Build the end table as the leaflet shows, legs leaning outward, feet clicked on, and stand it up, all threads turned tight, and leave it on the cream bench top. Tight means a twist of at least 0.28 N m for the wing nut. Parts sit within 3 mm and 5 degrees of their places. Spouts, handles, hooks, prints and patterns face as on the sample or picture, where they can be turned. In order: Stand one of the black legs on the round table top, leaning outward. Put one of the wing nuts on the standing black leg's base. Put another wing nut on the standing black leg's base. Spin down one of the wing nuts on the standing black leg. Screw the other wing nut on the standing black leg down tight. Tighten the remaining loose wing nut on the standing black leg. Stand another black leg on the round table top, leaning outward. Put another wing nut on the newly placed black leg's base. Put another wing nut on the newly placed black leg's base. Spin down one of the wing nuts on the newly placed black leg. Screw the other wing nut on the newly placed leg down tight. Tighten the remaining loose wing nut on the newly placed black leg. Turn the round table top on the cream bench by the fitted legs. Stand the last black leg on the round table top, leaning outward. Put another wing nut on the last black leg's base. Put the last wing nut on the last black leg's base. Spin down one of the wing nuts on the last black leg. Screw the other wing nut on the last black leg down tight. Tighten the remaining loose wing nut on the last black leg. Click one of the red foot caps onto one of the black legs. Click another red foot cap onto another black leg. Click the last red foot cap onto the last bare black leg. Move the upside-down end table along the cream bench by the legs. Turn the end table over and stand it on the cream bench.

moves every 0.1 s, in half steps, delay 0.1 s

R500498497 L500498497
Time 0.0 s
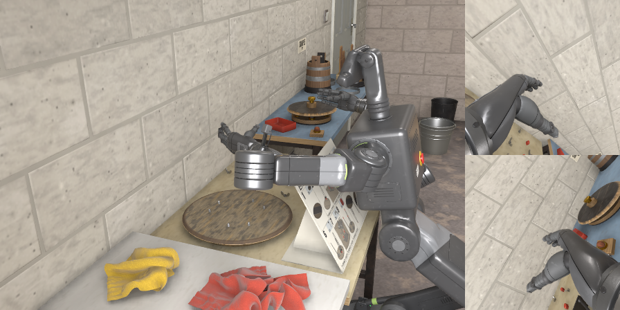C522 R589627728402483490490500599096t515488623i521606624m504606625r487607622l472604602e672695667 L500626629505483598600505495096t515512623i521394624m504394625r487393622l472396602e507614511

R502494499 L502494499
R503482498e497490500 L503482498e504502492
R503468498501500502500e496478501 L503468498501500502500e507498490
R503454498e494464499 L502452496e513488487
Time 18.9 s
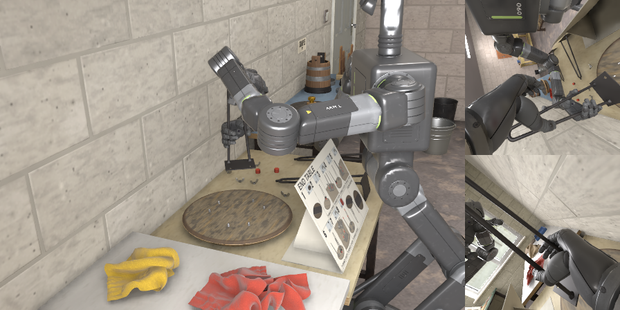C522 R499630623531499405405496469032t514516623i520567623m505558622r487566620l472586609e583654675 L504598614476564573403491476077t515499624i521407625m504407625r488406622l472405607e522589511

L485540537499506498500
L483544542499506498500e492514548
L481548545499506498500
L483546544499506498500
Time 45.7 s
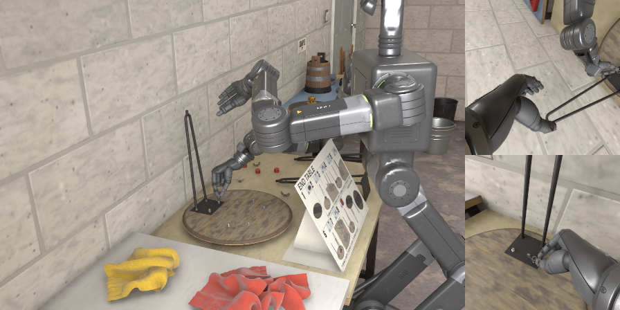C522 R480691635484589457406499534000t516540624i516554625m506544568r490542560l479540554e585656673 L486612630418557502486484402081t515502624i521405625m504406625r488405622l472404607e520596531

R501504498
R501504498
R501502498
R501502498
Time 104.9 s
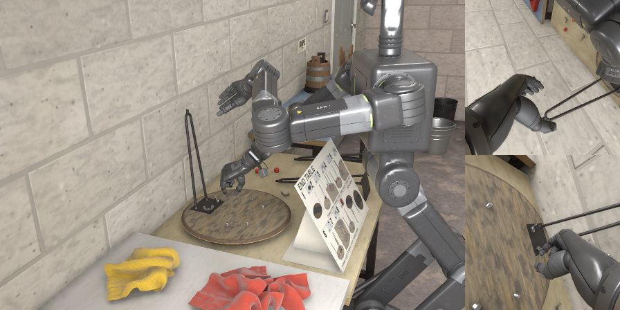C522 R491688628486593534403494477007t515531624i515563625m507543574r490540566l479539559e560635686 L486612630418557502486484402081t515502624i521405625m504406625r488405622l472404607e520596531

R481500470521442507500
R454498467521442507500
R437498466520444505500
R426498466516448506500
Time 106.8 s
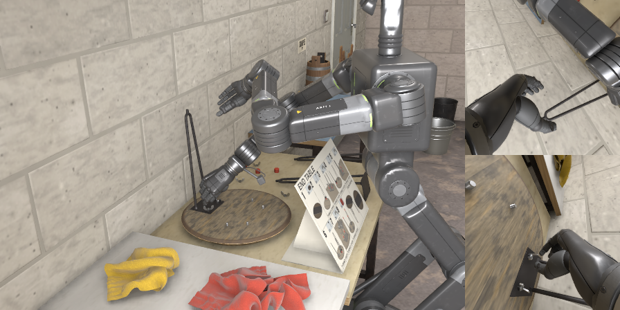C522 R471689618457583536437500423008t515531624i515563625m507543574r490540566l479539560e549626682 L486612630418557502486484402081t515502624i521405625m504406625r488405622l472404607e520596531

hold
R501498498
R501504496
R498512494
R499518496
R499520498500504500500
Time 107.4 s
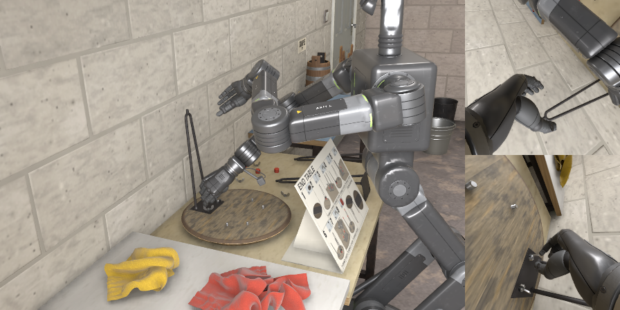C522 R470691617457583536437500423008t515531624i515563625m507543574r490540566l479539560e549627681 L486612630418557502486484402081t515502624i521405625m504406625r488405622l472404607e520596531

R499514498497516497500e496510485
R499508498494530493500e493512475
R498502499492538492500
R498500499490542492500
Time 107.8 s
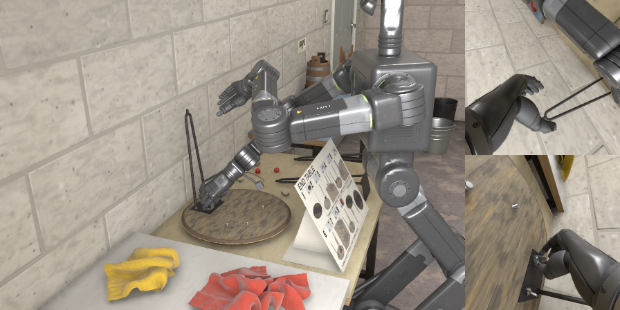C522 R470694617465585539425500433008t515530624i515563625m507543574r490540566l479539560e548629677 L486612630418557502486484402081t515502624i521405625m504406625r488405622l472404607e520596531

R498500499490542492500
R497498497490542492500
R498498499488540493500
R498498499488540495500
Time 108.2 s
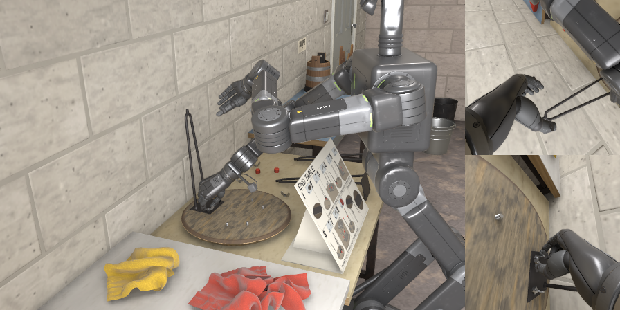C522 R470694617481590540410500456009t514530624i515563625m507543574r490540566l479539560e547633671 L486612630418557502486484402081t515502624i521405625m504406625r488405622l472404607e520596531

R498496499488542495500
R497496497489542497500e491506467
R498496499487542497500t502501500
R498496499487540499500
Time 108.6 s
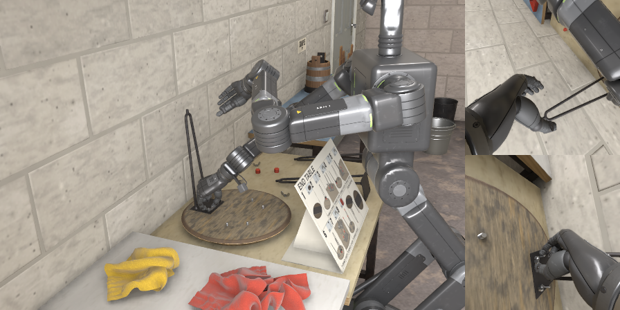C522 R470694617494593535402500482009t514529624i515563625m507543574r490540566l479539560e546634665 L486612630418557502486484402081t515502624i521405625m504406625r488405622l472404607e520596531

R498496499487542499500t503502500
R498496499488542501500t503503500
R498496499488542501500
R498496499486540502500t504504500i500500501
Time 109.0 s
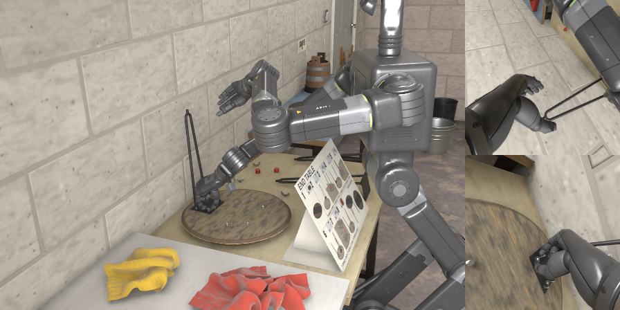C522 R470694617501596529400500506010t513528625i515563625m507543574r490540566l479539560e546636660 L486612630418557502486484402081t515502624i521405625m504406625r488405622l472404607e520596531

R498496499486540504500t504505500
R496496501486542504500t505506499
R496496499488542503500t506507499i499500500
R496498501489542505500t507507498
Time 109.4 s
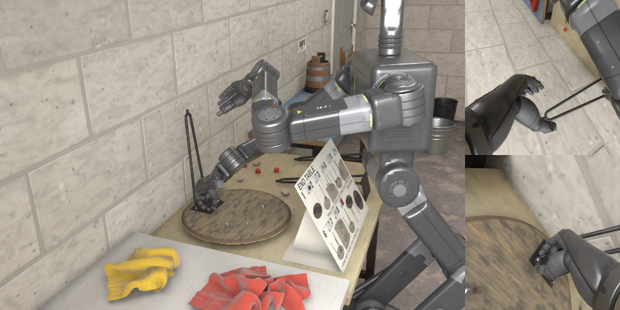C522 R469694617507598518406500535011t512527625i516563626m507543574r490540566l479539560e546637655 L486612630418557502486484402081t515502624i521405625m504406625r488405622l472404607e520596531

R498496499491542505500t508508498e492496469
R496496499495542504500t509509498
R496496499499534502500t509509498i499500499
R498496499501526502500t510509498
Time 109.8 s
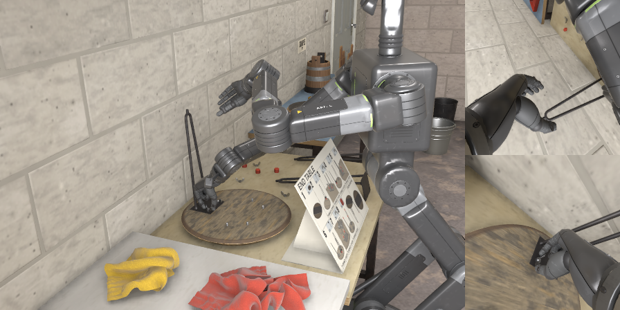C522 R469694617508599512419500558011t511527625i515563626m507543574r490540566l479539560e545637649 L486612630418557502486484402081t515502624i521405625m504406625r488405622l472404607e521596531

R498496499500516500500t511510498
R498496499500508500500t512511498
Rt513511498i499500500
Rt514511497
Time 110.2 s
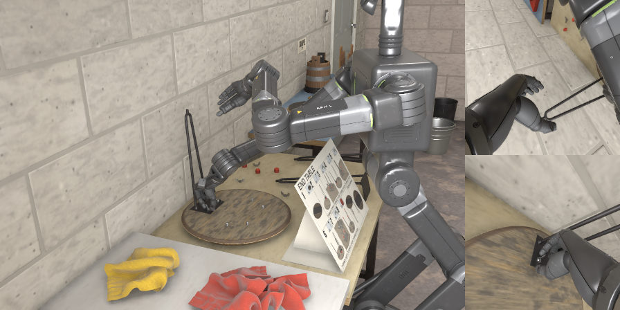C522 R469694617509599511422500563010t511528624i515563625m507544575r490540566l479539560e545637647 L486612630418557502486484402081t515502624i521405625m504406625r488405622l472404607e521596531

Rt514511497
Rt515512497
Rt515512497
R495496497500506500500t509507499i500498500
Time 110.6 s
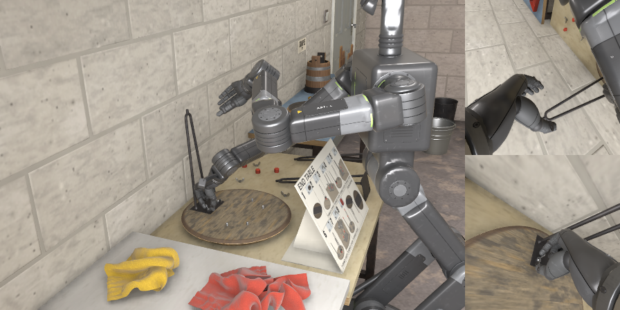C522 R469694617509599511422500563010t511529624i515563625m507544575r490540566l479539560e545637648 L486612630418557502486484402081t515502624i521405625m504406625r488405622l472404607e520596531

R496496499500518500500t505509498i501494498m500500498r500500498l500500499
R494496500500530500500t505513497i502490497m500500497r500500497l500500497
R496496501501538502500t506512497m500500497
R498494501501534502500t508513497i501491497m500500497r500500497l501500497
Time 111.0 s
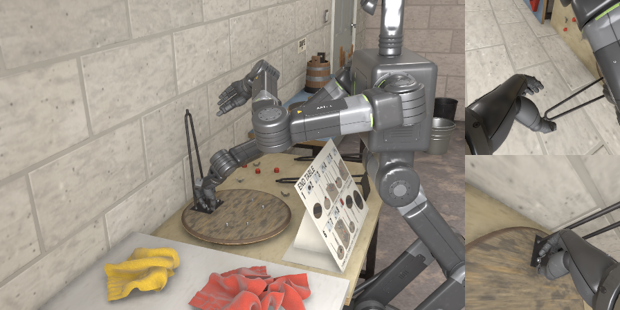C522 R469695617510599510431500572008t507529624i517560624m507544572r490540564l479540558e543635642 L486612630418557502486484402081t515502624i521405625m504406625r488405622l472404607e520596531

R498494501m500500497r500500497
R498494501500508500500i500493498m500500497r500500497l500500498
Rt511513498i500493498m500500497r500500497l500500498
Rm500500497l500500498
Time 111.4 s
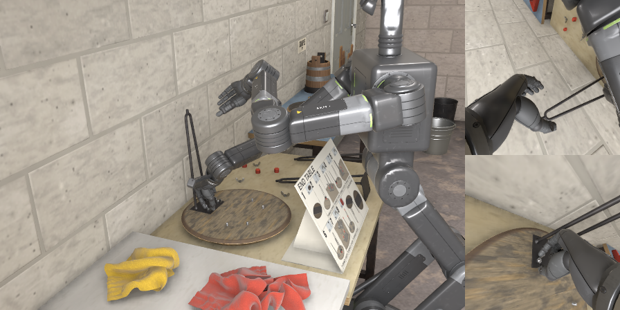C522 R469694618511599508439500580007t504530623i517559624m507544568r491540560l479540554e543635640 L486612630418557502486484402081t515502624i521405625m504406625r488405622l472404607e520596531

R500494500502504499500t511511499i499495499m500500497r499501497l500501498
R501496502502512499500t511509499i499496499m500500497l500501498e489486491
R503496503500522500500t511507500i499498500m500501498
R504496505500530500500t512505500i499499500m500501500r500502500l500501500e480472481
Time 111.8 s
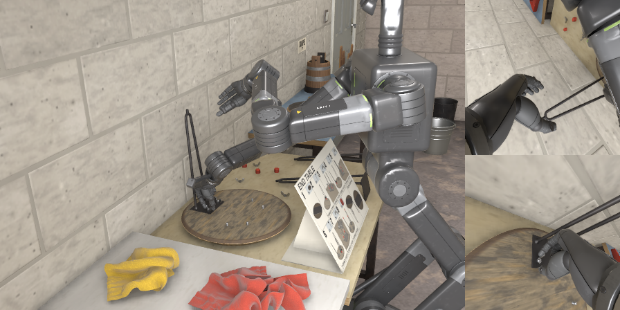C522 R469694618511599509442499582007t503530623i517559625m507544565r490540557l479541552e541633639 L486612630418557502486484402081t515502624i521405625m504406625r488405622l472404607e520596531

R506496507500534500500t512505500i499501500m500500502r500501502l500500502
R506496507502526499500t512504501m500499503r500500503e482472480
Ri498502500m500499504r500500503l501499503
Rt512504500m500500504r500500503
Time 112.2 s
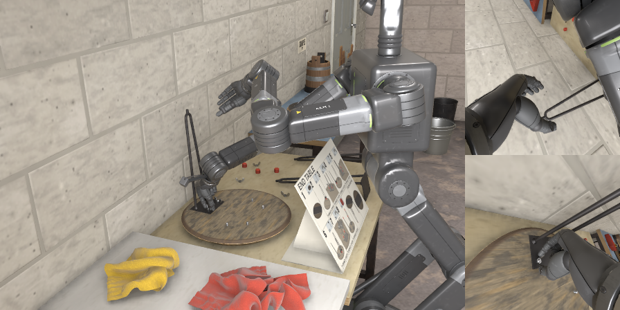C522 R469694618512599507457499590008t503529624i517559625m507544567r490541560l478540554e539629636 L486612630418557502486484402081t515502624i521405625m504406625r488405622l472404607e520596531

R505496505499504498500t512503500l500499502
Ri498502500m500500502r500499502l500499502
Rt512503501m499500502
R507496502502502499500r500500502
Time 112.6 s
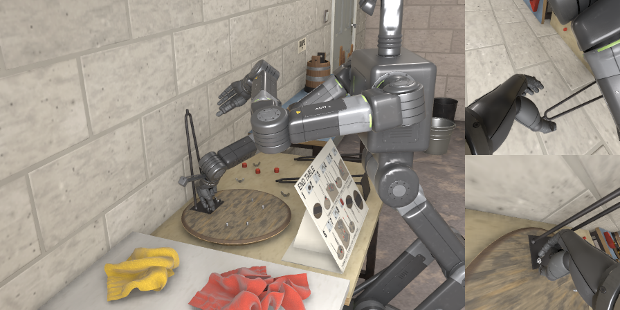C522 R469694618512599506457500590008t503528623i517559624m506544571r490540563l479539557e538629636 L486612630418557502486484402081t515502624i521405625m504406625r488405622l472404607e520596531

R507496502502498499500t512506500i498500500r500500501
R505496503502492499500m500500499r500500499e497498513
R505496505499486498500t511504500i498500500l500501499e496498524
R507496502499480498500i498501500
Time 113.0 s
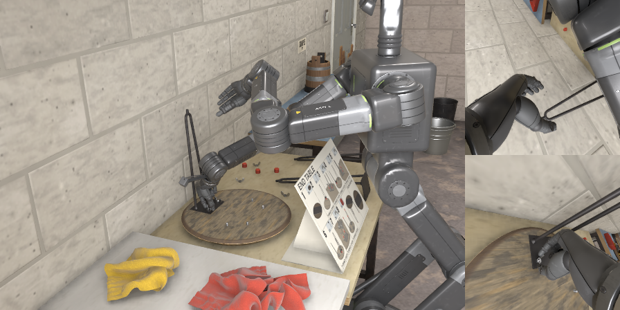C522 R469694618511599507452499588008t505529623i517560624m506544571r490540563l478539557e538629638 L486612630418557502486484402081t515502624i521405625m504406625r488405622l472404607e520596531

R507496502499474498500
R507496502502470499500t510504500l501500501
R506496500502466499500t508505500i499498500l501500500
R506494500502466499500t507508499i499496499m500500499r500501499l500500499
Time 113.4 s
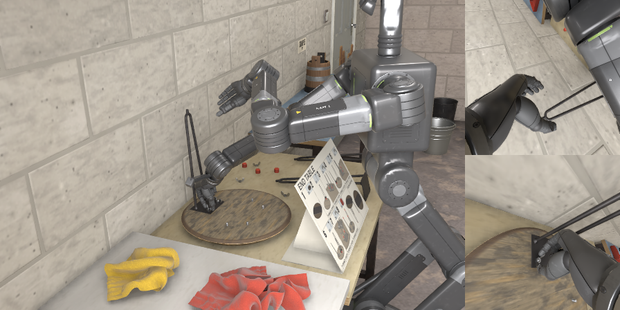C522 R469694618510599509439499579008t509529624i517561625m506544571r490540563l479540557e540631645 L486612630418557502486484402081t515502624i521405625m504406625r488405622l472404607e520596531

R506494500500466500500m500500497r500501498l500500498
R504492501500466500500t505504499i500498499r500501498l500500498
R504486499500466500500t504503500i500499500
R503476497500468500500t503502500e498490540
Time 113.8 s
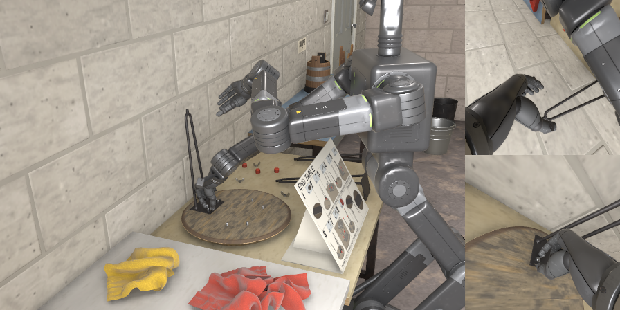C522 R470693618508599511421499561005t513532624i516561625m506544568r490542560l478540555e541632653 L486612630418557502486484402081t515502624i521405625m504406625r488405622l472404607e520596531

R503466497500474500500t502501500i499500500m500500501r500500501l501500501
R503464497500482500500t501500500m500500502r500499502l501500502
R503476497t500497500i499503500m500500502l500500502
R502488499m500500502r500500502
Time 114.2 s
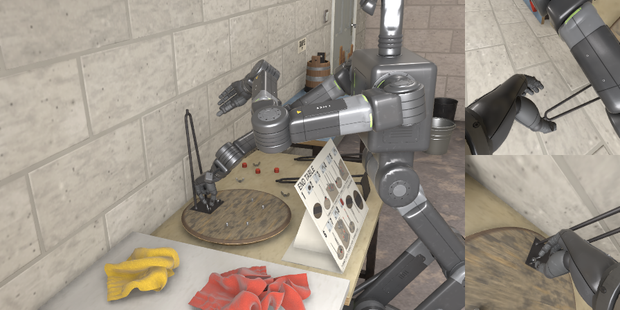C522 R470688618506599512413499550005t515532624i515561625m506544569r490541562l479540556e541630658 L486612630418557502486484402081t515502624i521405625m504406625r488405622l472404607e520596531

Rm500500502r500500502l500500502
Rm500500502
Rm500500502r500500502l500500502
Rm500500502
R502506499500502500500m500500502r500500502l500499501
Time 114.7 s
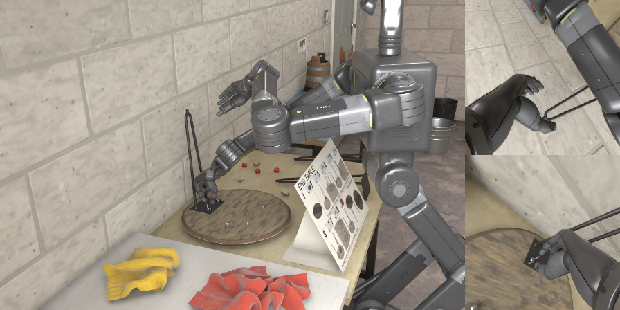C522 R470688618506599512414499550008t515531624i515563625m506543573r490541565l478540559e541630658 L486612630418557502486484402081t515502624i521405625m504406625r488405622l472404607e520596531

R502514499500504500500m500500502r500499501
R501520498500506500500
R501516498500506500500
R501496498500500500500
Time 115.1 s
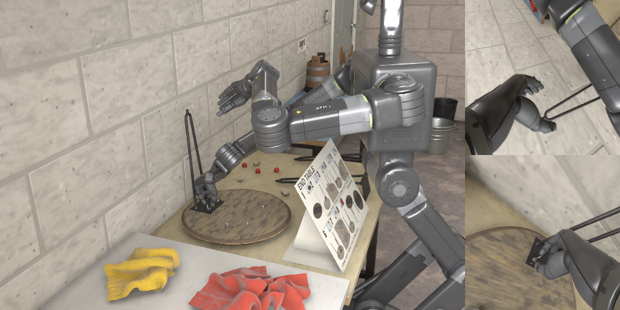C522 R470691617507599512415500553008t515530624i515563625m506543574r490540566l478539559e541631656 L486612630418557502486484402081t515502624i521405625m504406625r488405622l472404607e520596531

R502474499500492500500
R502472499
R502484501500496500500
hold
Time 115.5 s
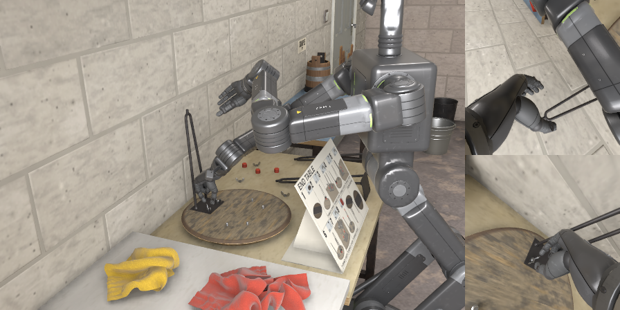C522 R470688618507599512413500550008t515530624i515563625m506543574r490540566l478539559e541630658 L486612630418557502486484402081t515502624i521405625m504406625r488405622l472404607e520596531

hold
hold
R517482495499492498500
R535468492498484499500
R551470490495476497500
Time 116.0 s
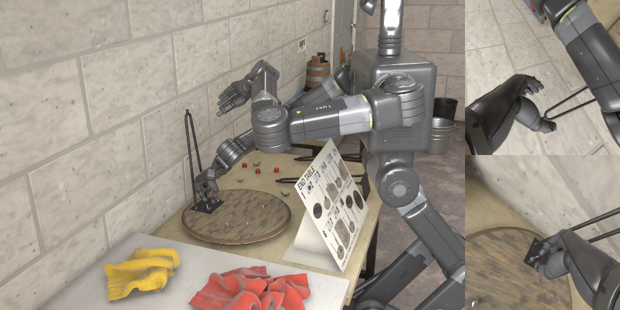C522 R474684617507599512410501544008t515530624i515563625m506543574r490540566l478539559e542630661 L486612630418557502486484402081t515502624i521405625m504406625r488405622l472404607e520596531

R557482489495474495500
R541494491496480495500
hold
hold
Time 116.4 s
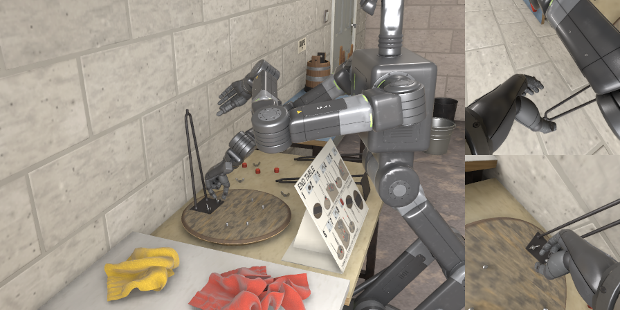C522 R480683616508599510406504534008t515530624i515563625m506543574r490540566l478539559e545631668 L486612630418557502486484402081t515502624i521405625m504406625r488405622l472404607e520596531

hold
hold
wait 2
Rt500496502i500506502m500500504r500500501
Rt500483503i499518502m499502519r499499514l501499504
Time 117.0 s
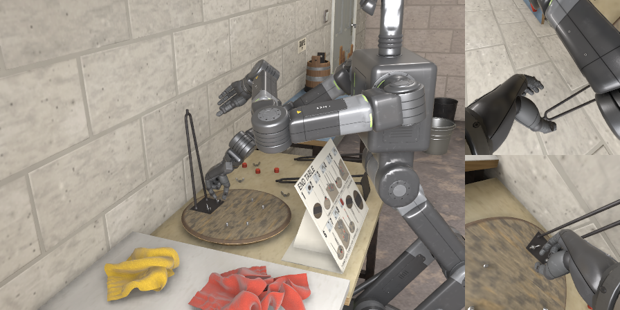C522 R480683615508599510406504534013t515527625i515568627m506543577r490540567l478539560e545631668 L486612630418557502486484402081t515502624i521405625m504406625r488405622l472404607e520596531

Rt500469501i502529501m497522541r498511539l501501526
Rt500465498i505533498m496555544r497540552l497524546
Rt501474496i505523496m498552527r498564537l492560538
Ri504512497m501538507r499547515l493561514
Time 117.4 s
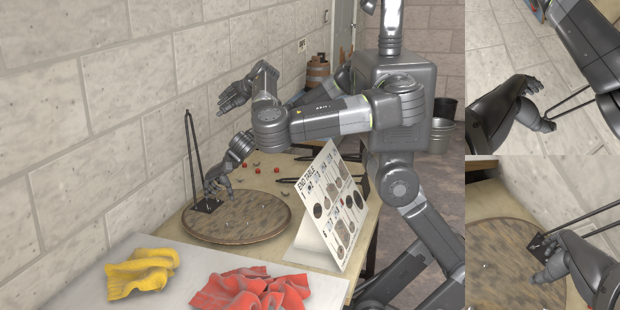C522 R480683615508599510406504534094t515490624i520603624m503595626r487590624l473581611e545631668 L486612630418557502486484402081t515502624i521405625m504406625r488405622l472404607e520596531

Rt500495499i502504499m501517500r500523500l497534496
Rr500511498l500513494
Rl500506497
R511496503498498499500t500508502i500492502m500495500r500497499l500499501e502494514
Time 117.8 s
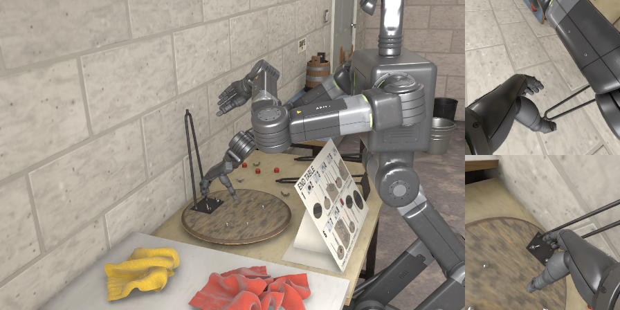C522 R480683615508599510406504534096t515488623i521605624m504606626r487606622l472604603e545631668 L486612630418557502486484402081t515502624i521405625m504406625r488405622l472404607e520596531

R533492514492492494500r500496500l500497502
R557488528486486487500t500506501i500494501r500495500
R581486540480480479500m500496500l500498501
R594484547475478476500t500506501i500498500m500499500r500498500
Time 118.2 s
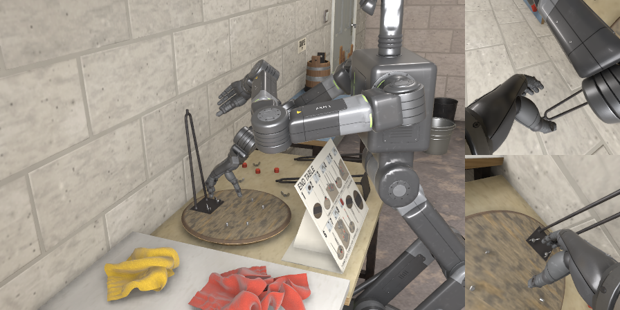C522 R492681621517599502404516523088t515496625i521597626m504600626r487599622l472598605e550630678 L486612630418557502486484402081t515502624i521405625m504406625r488405622l472404607e520596531

R606484552472474473500t500500499i500500499m500499500
R610484553472472473500t500503500i500499500m500499500e575470606
R609484551472470474500t500497500i500501500m500498500
R609486551473470476500t500498500i500501500
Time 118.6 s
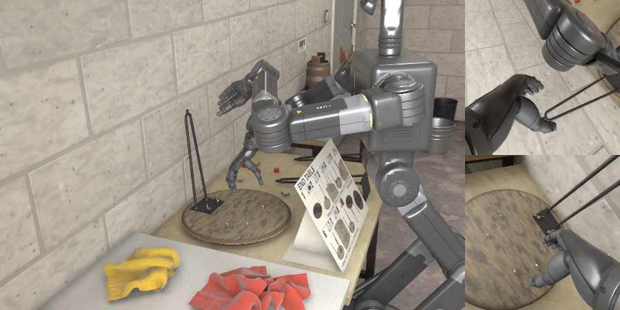C522 R513679630534594489406534501086t515497625i521597626m504598626r487599622l472597606e564626698 L486612630418557502486484402081t515502624i521405625m504406625r488405622l472404607e520596531

R611490550471468479500
R614494552472466483500
R614496552474462488500
R613500550474458497500
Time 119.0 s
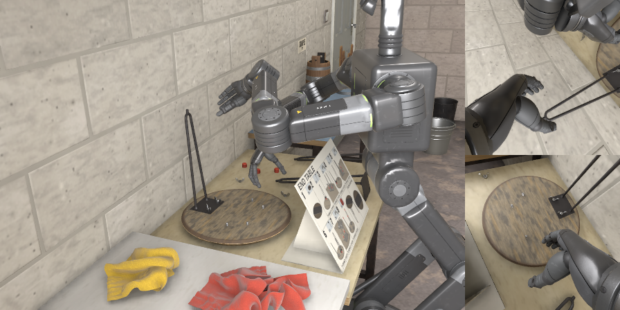C522 R534677640546587482413541473087t515496625i521598625m504598626r487599622l472597606e582616713 L486612630418557502486484402081t515502624i521405625m504406625r488405622l472404607e520596531

R613506550474454503500
R615510549476452511500
R619512548480448518500
R618506544484446525500
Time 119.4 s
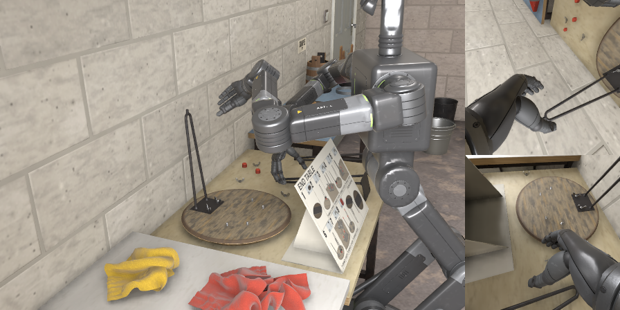C522 R556680650544588484424527441087t515496625i521598625m504598626r487599622l472597606e599599722 L486612630418557502486484402081t515502624i521405625m504406625r488405622l472404607e520596531

R620498538489442528500
R620484529496440530500
R619470519506440529500
R611472513512446528500
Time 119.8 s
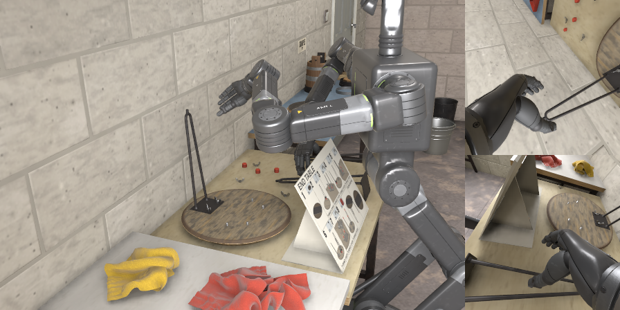C522 R578676656529596498448514416087t515496625i521598625m504598626r487599622l472597606e608578724 L486612630418557502486484402081t515502624i521405625m504406625r488405622l472404607e520596530

R594496510513458523500
R568522506508472514500
R540538503504486507500
R517534502502494501500
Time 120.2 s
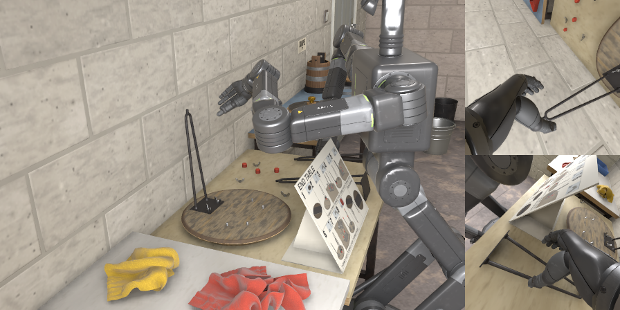C522 R589680658520598507461514409087t515496625i521598625m504598626r487599622l472597606e610572724 L486612630418557502486484402081t515502624i521405625m504406625r488405622l472404607e520596531

R506520498
hold
hold
hold
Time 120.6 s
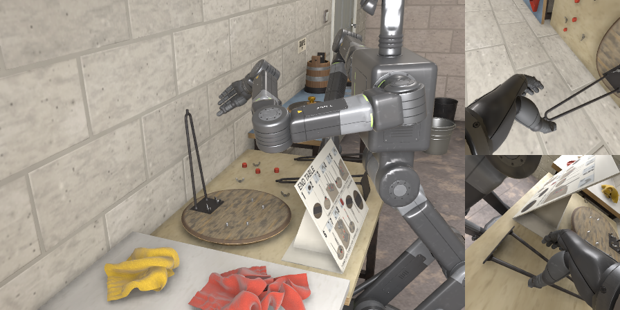C522 R590682658520598507462515409087t515496625i521598625m504598626r487599622l472597606e609574724 L486612630418557502486484402081t515502624i521405625m504406625r488405622l472404607e520596530

hold
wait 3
R497498497
hold
hold
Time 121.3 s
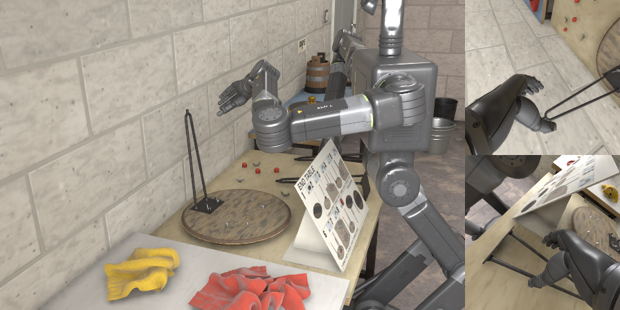C522 R590682658520598507462515409087t515496625i521598625m504598626r487599622l472597606e609575724 L486612630418557502486484402081t515502624i521405625m504406625r488405622l472404607e520596531

hold
R504512499
R510528499
R515544500500502500500
R515550502
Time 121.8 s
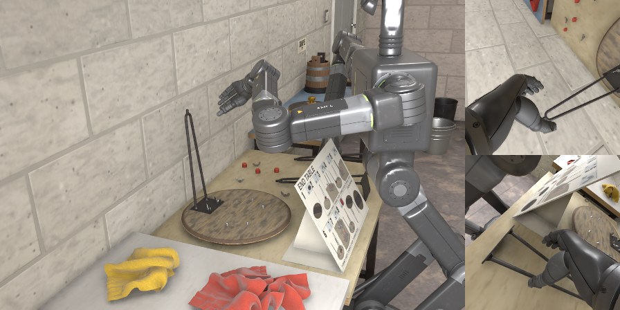C522 R591686658520598507462515409087t515496625i521598625m504598626r487599622l472597606e609579724 L486612630418557502486484402081t515502624i521405625m504406625r488405622l472404607e520596531

R513550503
R511544501t500502500i500497500m500498500r500497500l500497501
R508534500t500508500i500492500m500492500r500492500l500492503
R506524500t500511500i500488500m500489500r500488500l500488503
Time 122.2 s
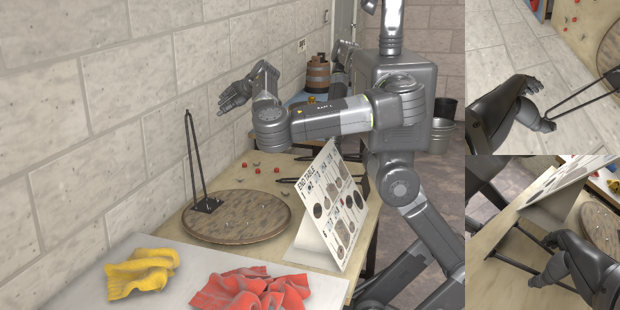C522 R593696659520598507461515409080t515499625i521594625m504595626r487595622l473591608e608586724 L486612630418557502486484402081t515502624i521405625m504406625r488405622l472404607e520596531

R504512499t500511500i500488500m500488500r500488500l500488501
Rt500510500i500488500m500488500r500488500l499494499
Rt500497500i500488500m500488500r500488500l499507498
R499500498i500488500m500488500r500488500
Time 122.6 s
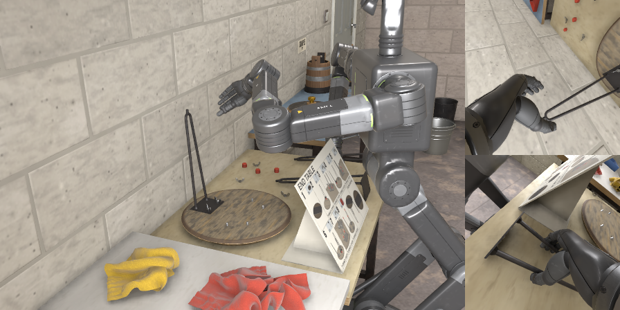C522 R594698659520598507461515409058t515507624i521579625m504581626r487581622l473581610e608587724 L486612630418557502486484402081t515502624i521405625m504406625r488405622l472404607e520596530

Ri500488500m500487500r500488500l500507499
Ri500502500m500487500r500488500
Rm500488500r500488500
Rt501518500i500491498m500499498r500497500l500498501
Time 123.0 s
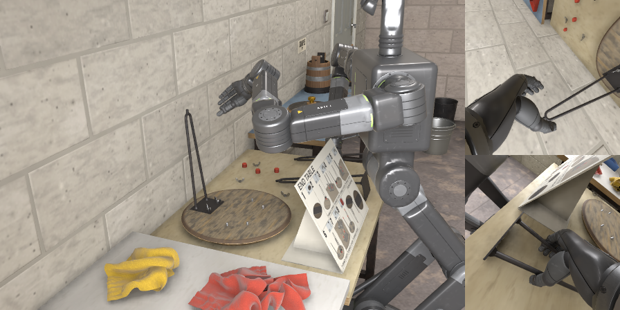C522 R594698659520598507461515409052t515502624i521575626m504562626r487564622l472590609e608587724 L486612630418557502486484402081t515502624i521405625m504406625r488405622l472404607e520596531

Rt502535496i499479495m500499496l500497501
Rt503546491i499475493m501496496
Rt503541491r501495498
R499496496t502537492m500497499r501492497
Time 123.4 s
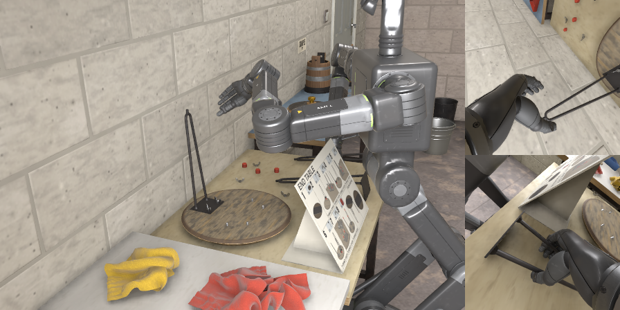C522 R594698659520598508461515409037t516513623i520570624m505559622r488565622l472587610e608588724 L486612630418557502486484402081t515502624i521405625m504406625r488405622l472404607e520596531

R499490496i500477494r501491497l500499500
R501482496t502535493i500478494r500493498
R501472496
R500458494
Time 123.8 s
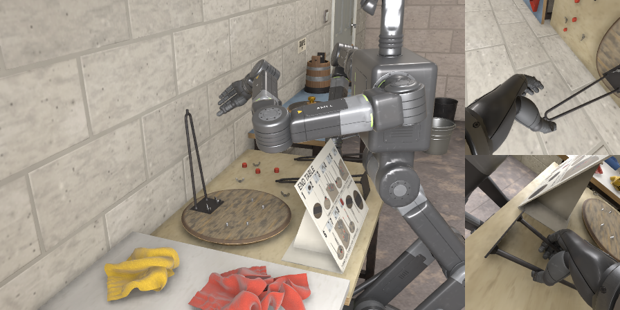C522 R594696659520598507461515409035t516513624i521568623m504558621r488562620l472586610e608586724 L486612631418557502486484402081t515502624i521405625m504406625r488405622l472404607e520596530

R499446496
R499432496i499482495l500499500
R499434498501500502500
R499444496t502536492i500485497
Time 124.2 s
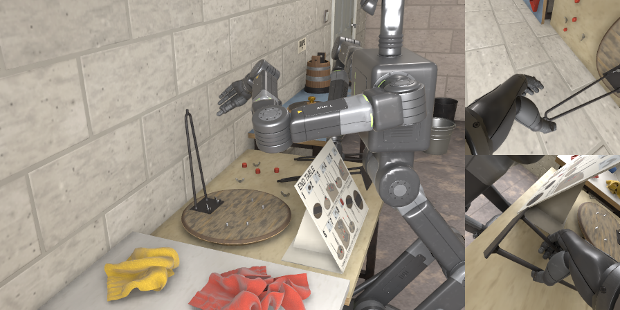C522 R594686659521598507461515409034t516513624i520565622m504558621r487563621l472585610e609576724 L486612630418557502486484402081t515502624i521405625m504406625r488405622l472404607e520596530

R499464496
hold
hold
hold
